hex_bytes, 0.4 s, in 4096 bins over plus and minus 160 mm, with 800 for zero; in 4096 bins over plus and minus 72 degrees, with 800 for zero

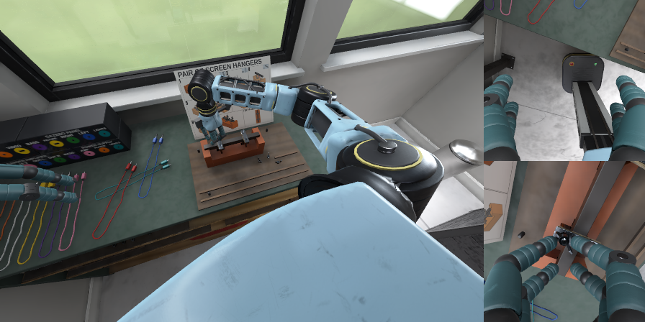R -110 497 414, 0 100 0, 65 0 -76, 14, tips 19 -15 131, 19 15 131, -19 15 131, -19 -15 131. L -342 252 61, 0 100 0, 81 0 59, 112, tips 19 66 131, 19 -66 131, -19 -66 131, -19 66 131. Base. Head -36 58. Camera 631, 0 85 52, 100 0 0

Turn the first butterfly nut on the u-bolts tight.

8587437FF7FC800D9FDF1800800800800800800800800800800800800800800800800800800000800800800800800800800800800800800800800800800800800
